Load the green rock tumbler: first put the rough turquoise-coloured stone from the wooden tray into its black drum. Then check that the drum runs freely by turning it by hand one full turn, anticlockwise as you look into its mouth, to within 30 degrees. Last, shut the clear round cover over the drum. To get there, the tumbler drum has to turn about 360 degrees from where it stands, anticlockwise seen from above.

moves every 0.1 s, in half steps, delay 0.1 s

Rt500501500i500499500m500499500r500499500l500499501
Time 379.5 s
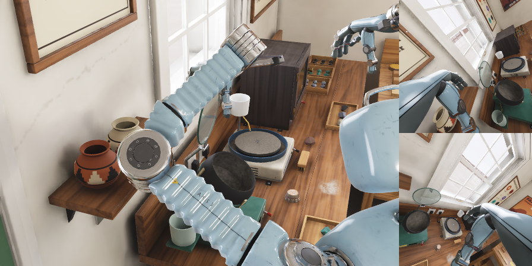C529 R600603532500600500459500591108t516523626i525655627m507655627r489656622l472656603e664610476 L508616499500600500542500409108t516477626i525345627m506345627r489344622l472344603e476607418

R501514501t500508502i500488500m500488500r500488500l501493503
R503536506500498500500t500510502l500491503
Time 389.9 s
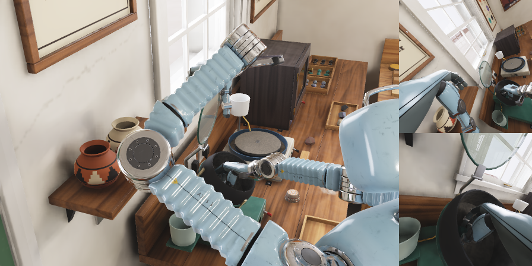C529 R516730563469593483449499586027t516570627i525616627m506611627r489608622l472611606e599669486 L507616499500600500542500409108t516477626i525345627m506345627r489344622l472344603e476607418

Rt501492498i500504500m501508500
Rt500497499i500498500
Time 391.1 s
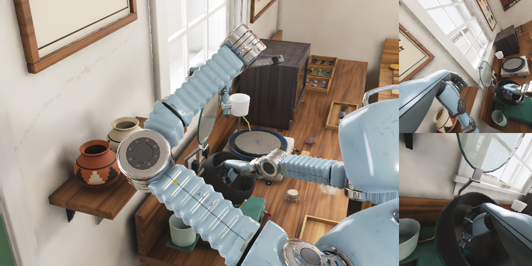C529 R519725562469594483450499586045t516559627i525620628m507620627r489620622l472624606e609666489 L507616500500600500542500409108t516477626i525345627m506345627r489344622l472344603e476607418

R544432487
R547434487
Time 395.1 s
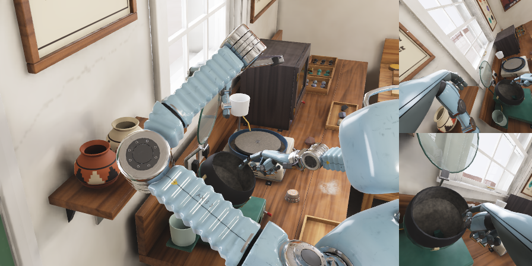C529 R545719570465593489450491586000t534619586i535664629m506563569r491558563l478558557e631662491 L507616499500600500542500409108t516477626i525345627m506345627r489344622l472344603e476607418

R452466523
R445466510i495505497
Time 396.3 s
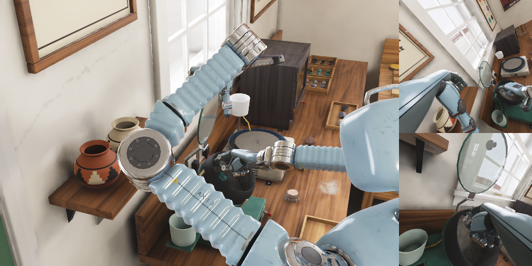C529 R520710548466593489453493588000t534619586i525673623m506563569r491558563l478558557e624662491 L508616500500600500542500409108t516477626i525345627m506345627r489344622l472344603e476607418

R512516431i507502498
R526522436i508501499
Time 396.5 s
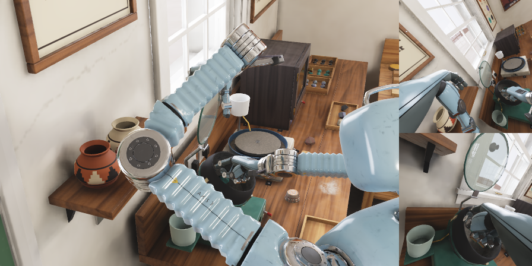C529 R522713542466593489453493588000t534619586i527675622m506563569r491558563l478558557e628665490 L507616500500600500542500409108t516477626i525345627m506345627r489344622l472344603e476607418

R536526446i508500500 L501500499
R545528457i508495503
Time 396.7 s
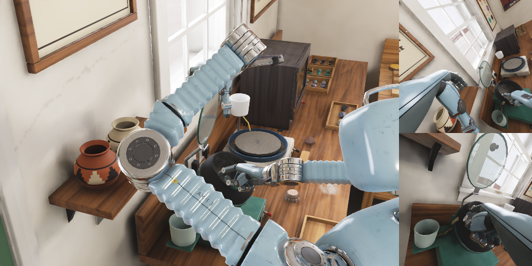C529 R526716536466593489453493588000t534619586i530677620m506563569r491558563l478558557e633668489 L507616500500600500542500409108t516477626i525345627m506345627r489344622l472344603e476607418

R549530467i508494504
R554532477i506491506 L499498496
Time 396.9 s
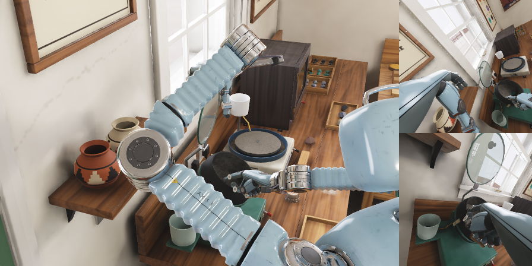C529 R532720534466593489453493588000t534619586i533675621m506563569r491558563l478558557e639670487 L508616500500600500542500409108t516477626i525345627m506345627r489344622l472344603e476607418

R558532487i505491506 L501498496
R558530498 L501498496
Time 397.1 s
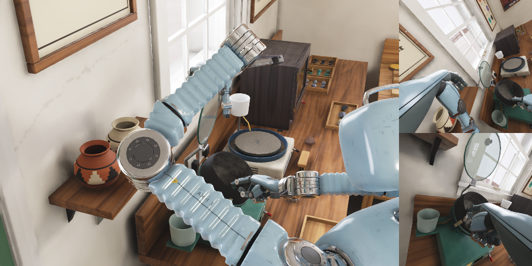C529 R538723533466593489453493588000t534619586i536675621m506563569r491558563l478558557e644671485 L507616500500600500542500409108t516477626i525345627m506345627r489344622l472344603e476607418

R557526511i501490507
R555524521i500489508
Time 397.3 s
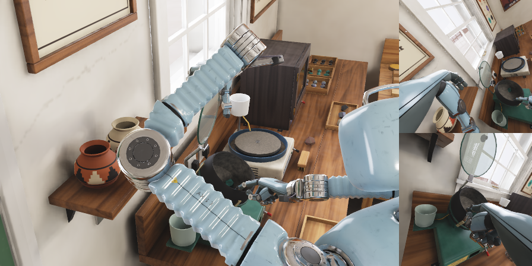C529 R544726535465593489452493587000t534619586i538674622m506563569r491558563l478558557e649671484 L507616500500600500542500409108t516477626i525345627m506345627r489344622l472344603e476607418

R554522531i499490506
R548518542i499489507
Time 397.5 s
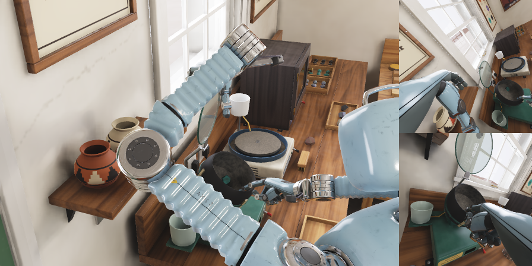C529 R549728539465593489451492587000t534619586i539673623m506563569r491558563l478558557e651669483 L507616500500600500542500409108t516477626i525345627m506345627r489344622l472344603e476607418

R544512552i498488507
R537506559i496488507
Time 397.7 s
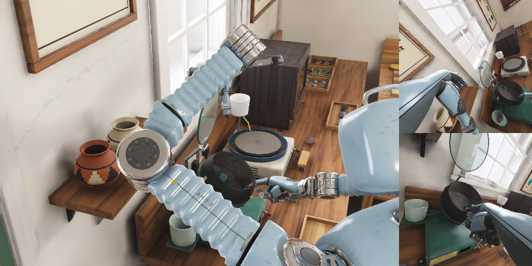C529 R552729545465593489451492587000t534619586i540669625m506563569r491558563l478558557e652667484 L507616499500600500542500409108t516477626i525345627m506345627r489344622l472344603e476607418

R529502565i494488507
R517494568i493490507
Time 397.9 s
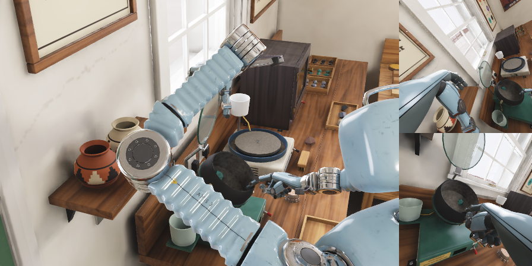C529 R554729551465593489450492586000t534619586i539665627m506563569r491558563l478558557e649663486 L507616499500600500542500409108t516477626i525345627m506345627r489344622l472344603e476607418

R508488569i493491506
R495484568i492494504
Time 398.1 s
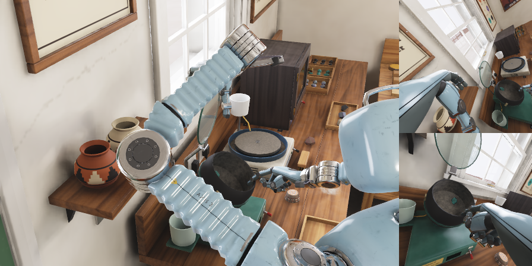C529 R554727558465593489450491586000t534619586i538661630m506563569r491558563l478558557e644658489 L508616499500600500542500409108t516477626i525345627m506345627r489344622l472344603e476607418

R483482562497504497500i492497502
R472476557i493498501
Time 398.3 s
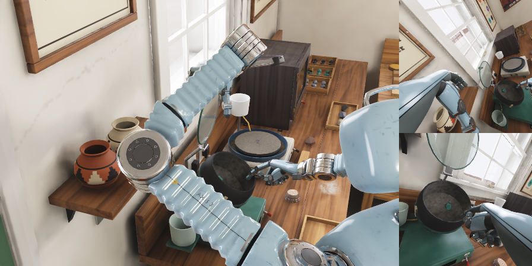C529 R552724564465593488450491586000t534619586i535658632m506563569r491558563l478558557e636651493 L508616499500600500542500409108t516477626i525345627m506345627r489344622l472344603e476607418

R464470551i493499501
R458466543i492501500e394444505
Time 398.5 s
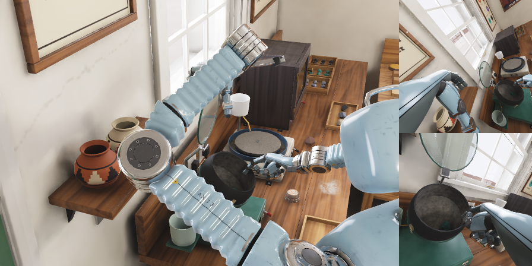C529 R548721569465593488450492586000t534619586i532656633m506563569r491558563l478558557e623642495 L508616499500600500542500409108t516477626i525345627m506345627r489344622l472344603e476607418

R456468530500504497500e418470498
R466476517i495506497
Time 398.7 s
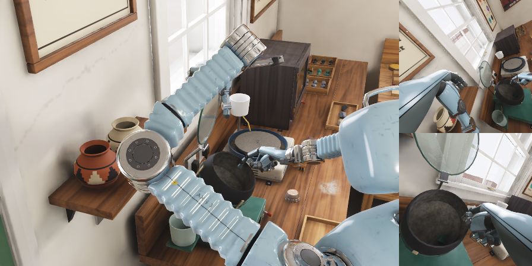C529 R543717572465593489449491586000t534619586i529655634m506563569r491558563l478558557e615639495 L507616499500600500542500409108t516477626i525345627m506345627r489344622l472344603e476608418

R476484510i497508496
R487492507i499510495
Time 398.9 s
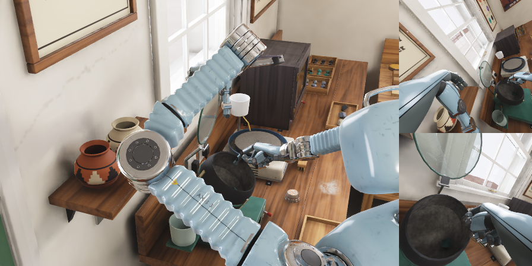C529 R539715573465593489449491586000t534619586i527654634m506563569r491558563l478558557e610638494 L507616499500600500542500409108t516477626i525345627m506345627r489344622l472344603e476607418

Ri499512494
R503500506i500513493
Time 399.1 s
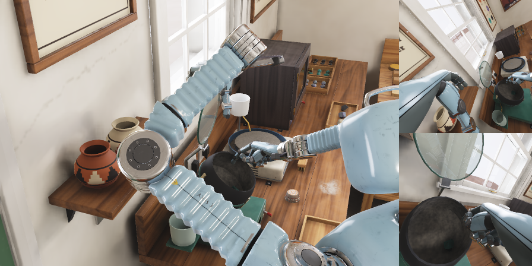C529 R539715573465593489450491586000t534619586i528656634m506563569r491558563l478558557e609637494 L507616499500600500542500409108t516477626i525345627m506345627r489344622l472344603e476607418

R504500507i500513492
Ri501513492
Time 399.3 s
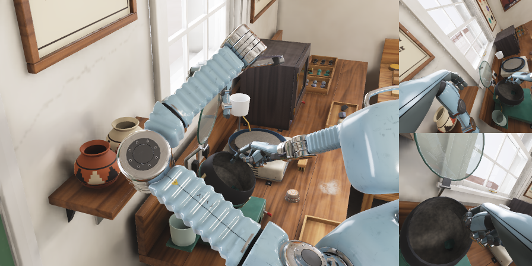C529 R538715573466593489449491586000t534619586i529658633m506563569r491558563l478558557e609637494 L508616499500600500542500409108t516477626i525345627m506345627r489344622l472344603e476607418

Ri500513492
Ri500513491
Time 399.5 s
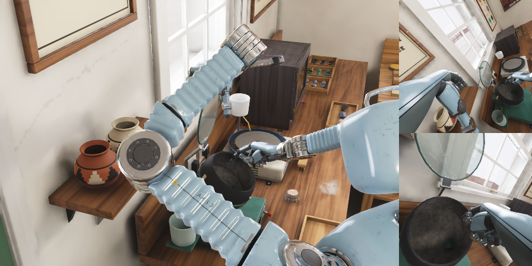C529 R538715572466593489449492586000t534619586i531660631m506563569r491558563l478558557e609637494 L507616499500600500542500409108t516477626i525345627m506345627r489344622l472344603e476607418

Ri499514491
Ri499515490
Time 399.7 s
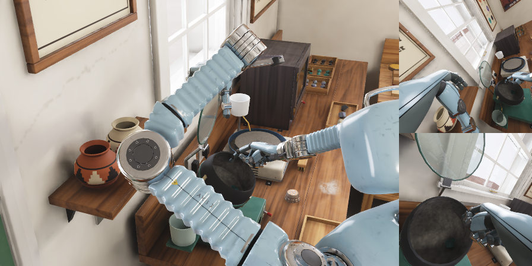C529 R538715572466593489449492586000t534619586i532661630m506563569r491558563l478558557e609637494 L507616499500600500542500409108t516477626i525345627m506345627r489344622l472344603e476607418

R506498511i499517488
Ri498517488
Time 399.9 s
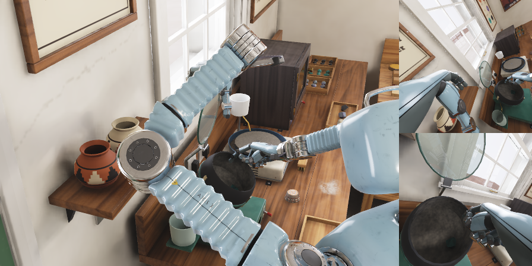C529 R538715572466593489449492585000t534619586i533663629m506563569r491558563l478558557e609637494 L507616499500600500542500409108t516477626i525345627m506345627r489344622l472344603e476607418

Ri498517488
Ri497517488
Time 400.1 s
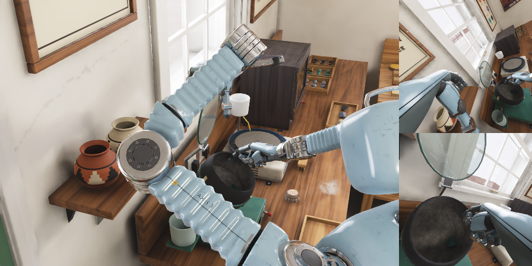C529 R538715572466593489448492585000t534619586i533665628m506563569r491558563l478558557e609637494 L507616499500600500542500409108t516477626i525345627m506345627r489344622l472344603e476607418

R507496513
R510502504i496515488
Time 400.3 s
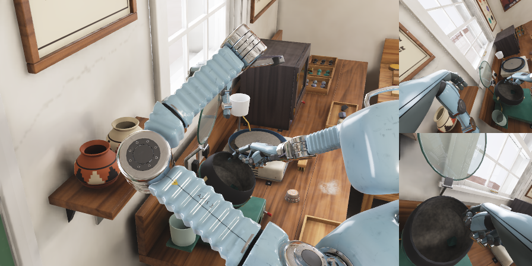C529 R538715572466594489448492585000t534619586i533667627m506563569r491558563l478558557e609637494 L507616499500600500542500409108t516477626i525345627m506345627r489344622l472344603e476607418

R510504490
R507508479496508501500i495511491
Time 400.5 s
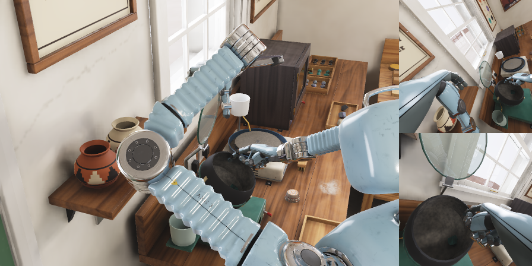C529 R538717570466594489449492586000t534619586i532673622m506563569r491558563l478558557e615639495 L507616499501600500542500409108t516477626i525345627m506345627r489344622l472344603e476607418

R513494476i496507495e588550499
R529462464499502501500i498502499e607532494
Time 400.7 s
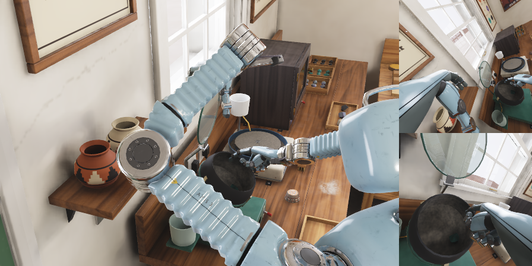C529 R540717567466593488451493587000t534619586i529680617m506563569r491558563l478558557e624644495 L508616500500600500541500409108t516477626i525345627m506345627r489344622l472344603e476607418

R541428456501500501500i502491508e605492491
R531408460507498499500i503488510e578458490 L500498497
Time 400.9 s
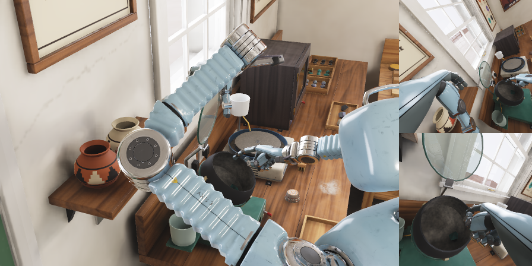C529 R544709563466593489451492587000t534619586i529679618m506563569r491558563l478558557e636644494 L508616500500600500541500409108t516477626i525345627m506345627r489344622l472344603e476607418

R514398472510496496500i503489508 L500498497
R497394486511494494500i501494504
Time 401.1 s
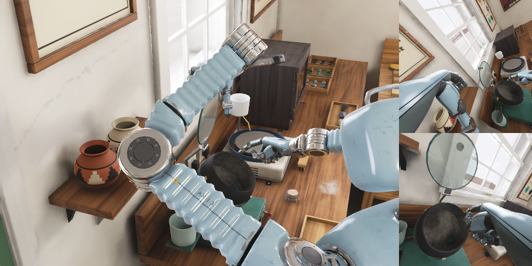C529 R547698561468594493450489586000t534619586i531670626m506563569r491558563l478558557e641638493 L508616499500600500542500409108t516477626i525345627m506345627r489344622l472344603e476607418

R486394497514494491500 L496502499
R483392503515494490500
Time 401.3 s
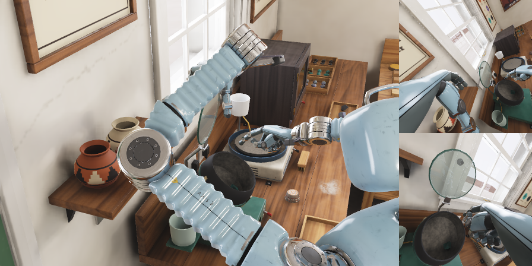C529 R545686561471596498448486584000t534619586i532667627m506563569r491558563l478558557e642631492 L508616499500600500542500409108t516477626i525345627m506345627r489344622l472344603e476607418

R483392503515494490500
R486392506517494491500
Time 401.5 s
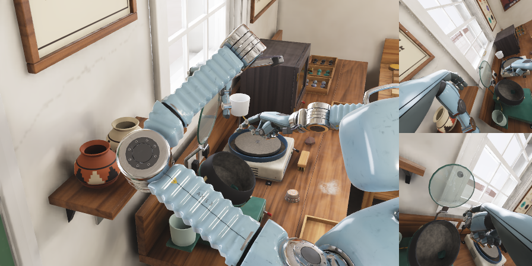C529 R543675561474597503446483582000t534619586i532667627m506563569r491558563l478558557e640624491 L507616499500600500542500409108t516477626i525345627m506345627r489344622l472344603e476607418

R489392506517494491500
R489392506517494491500
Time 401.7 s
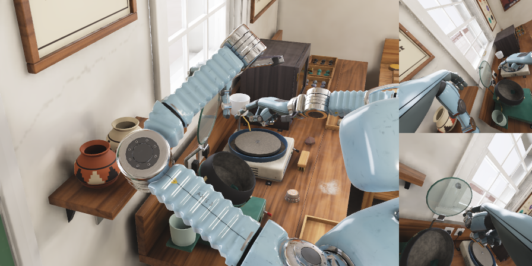C529 R542663562477597509443480580000t534619586i532667627m506563569r491558563l478558557e639618491 L508616499500600500542500409108t516477626i525345627m506345627r489344622l472344603e476607418

R482394507517494491500
R469400512514496491500
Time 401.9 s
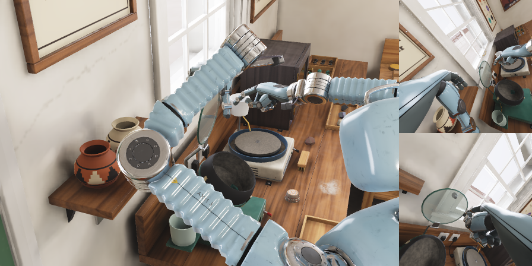C529 R541651564480597514441477577000t534619586i532667627m506563569r491558563l478558557e637613490 L508616499500600500542500409108t516477626i525345627m506345627r489344622l472344603e476607418

R452412517513496493500
R428436525
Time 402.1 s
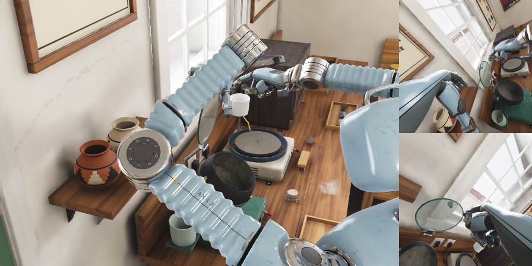C529 R536641566483597518439475575000t534619586i532667627m506563569r491558563l478558557e631610489 L508616499500600500542500409108t516477626i525345627m506345627r489344622l472344603e476607418

R415470532504500499500
R425522527
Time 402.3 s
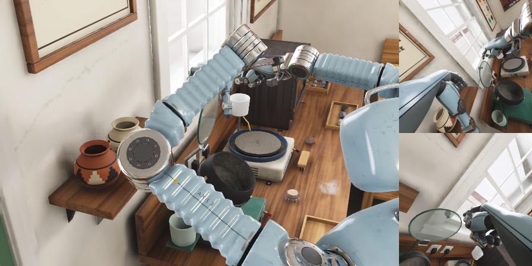C529 R527637569484597519438475575000t534619586i532667627m506563569r491558563l478558557e620610490 L508616499500600500542500409108t516477626i525345627m506345627r489344622l472344603e476607418

R453560516
R513568498e520516506 L503498500
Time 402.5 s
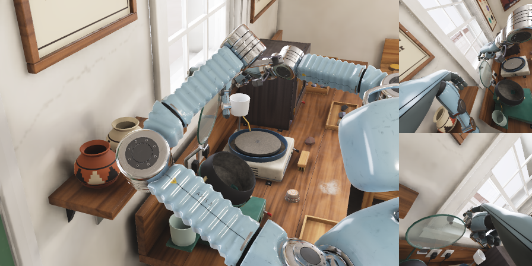C529 R521643571484597519438475575000t534619586i532667627m506563569r491558563l478558557e614613491 L507616499500600500542500409108t516477626i525345627m506345627r489344622l472344603e476607418

R564556481
R593542468
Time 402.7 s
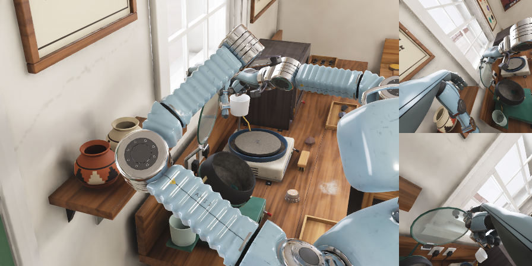C529 R526649569484597521439474575000t534619586i532668626m506563569r491558563l478558557e621613491 L507616500501600500542500409108t516477626i525345627m506345627r489344622l472344603e476607418

R602540462i500498501
R597546464
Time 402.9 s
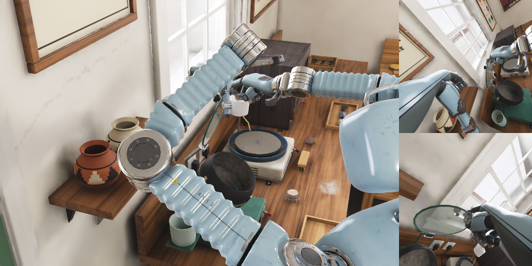C529 R538653565483596521439473575000t534619586i532668627m506563569r491558563l478558557e634614490 L508616500500600500541500409108t516477626i525345627m506345627r489344622l472344603e476607418

R587554465496498499500
R580566467
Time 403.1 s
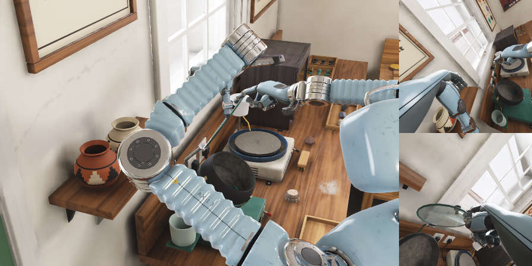C529 R547659562483596520439474574000t534619586i532667627m506563569r491558563l478558557e644615488 L508616500500600500541500409108t516477626i525345627m506345627r489344622l472344603e476607418

R575574470497500497500
R568584474
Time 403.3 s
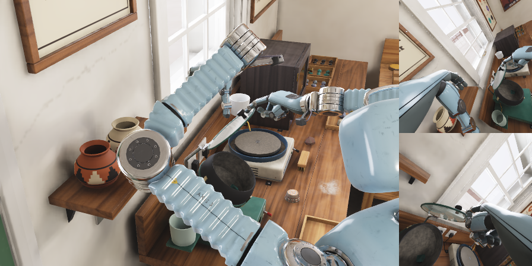C529 R555667558484597520438474575000t534619586i532667627m506563569r491558563l478558557e652619486 L508616499500600500542500409108t516477626i525345627m506345627r489344622l472344603e476607418

R558590478496500499500
R545598483496500499500 L500500500
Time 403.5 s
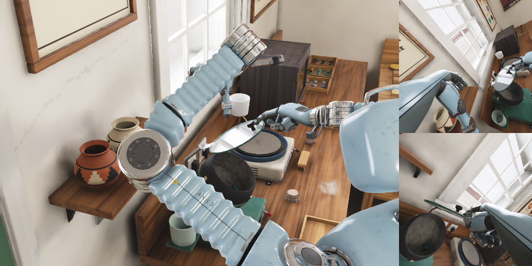C529 R562677556484597519438475575000t534619586i532667627m506563569r491558563l478558557e658624485 L508616499500600500542500409108t516477626i525345627m506345627r489344622l472344603e476607418

R532602487497500497500
R518606493
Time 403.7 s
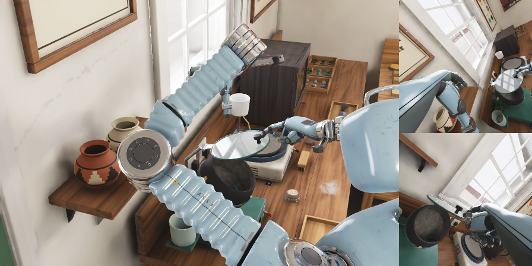C529 R566688555485597518438477575000t534619586i532666627m506563569r491558563l478558557e660630484 L508616499500600500542500409108t516477626i525345627m506345627r489344622l472344603e476607418

R507606496499500499500e500580506 Le500500500
R494602500499500499500e496592501
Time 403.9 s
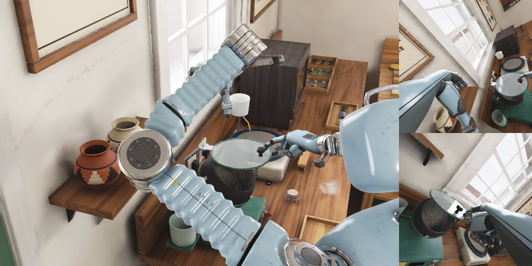C529 R567700554486597517438477575000t534619586i532666627m506563569r491558563l478558557e660639485 L508616499500600500542500409108t516477626i525345627m506345627r489344622l472344603e476607418

R487592504499500499500e486598500
R487572504e483584497
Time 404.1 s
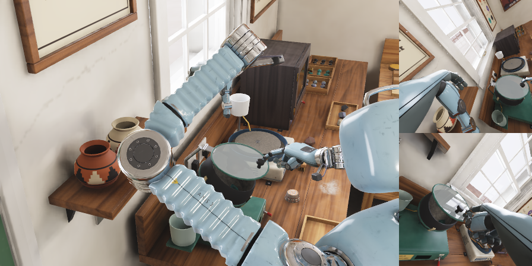C529 R565710555486598517438478575000t534619586i532666627m506563569r491558563l478558557e659650485 L508616500500600500542500409108t516477626i525345627m506345627r489344622l472344603e476607418

R487550504e483560497
R487532504500500500500e486540497
